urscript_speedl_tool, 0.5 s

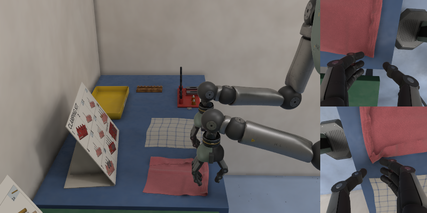R 167 785 1272, -2 100 -2, -99 -2 13, 31, tips 0 -25 145, 23 22 147, 0 23 146, -23 23 147. L 157 782 1037, -2 100 2, 100 2 -8, 43, tips 0 31 145, 23 -30 146, 0 -30 147, -23 -30 147. Base. Camera 1699, -1 43 90, 100 2 0

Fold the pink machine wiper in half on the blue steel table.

speedl(in_tool([0.033, 0.035, -0.008, 0.00, -0.02, 0.71]), a=5) # right
rq_move(192) # right
set_thumb([0.000, 0.000, 0.000]) # right
set_index([0.000, 0.000, 0.000]) # right
set_middle([0.000, 0.000, 0.000]) # right
set_ring([0.000, 0.000, 0.000]) # right
speedl(in_tool([-0.036, -0.015, -0.019, 0.06, -0.01, 0.00]), a=5) # left
rq_move(154) # left
set_thumb([0.000, 0.000, 0.000]) # left
set_index([0.000, 0.000, 0.000]) # left
set_middle([0.000, 0.000, 0.000]) # left
set_ring([0.000, 0.000, 0.000]) # left
set_base([0.000, 0.000, 0.000])
